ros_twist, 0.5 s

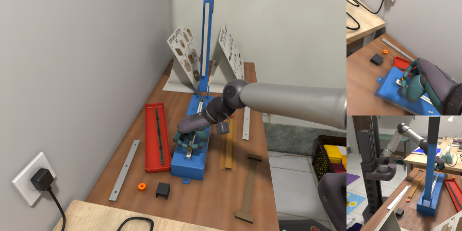R 572 -138 101, 5 -1 -100, 97 -23 5, 2, tips 18 34 106, 19 57 108, 7 45 63, -10 42 56, -22 42 51. Base. Camera 606 360 596, 1 -81 -59, -100 1 -4

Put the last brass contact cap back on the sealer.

twist: {linear: {x: -0.001, y: -0.004, z: -0.014}, angular: {x: 0.00, y: -0.01, z: 0.00}}
gripper: {position: 0.000}
thumb: {thumb_x: 0.000, thumb_y: 0.000, thumb_z: 0.000}
index: {index_x: 0.000, index_y: 0.000, index_z: 0.000}
middle: {middle_x: 0.000, middle_y: 0.000, middle_z: 0.000}
ring: {ring_x: 0.000, ring_y: 0.000, ring_z: 0.000}
little: {little_x: 0.000, little_y: 0.000, little_z: 0.000}
cmd_vel: {linear: {x: 0.000, y: 0.000}, angular: {z: 0.000}}
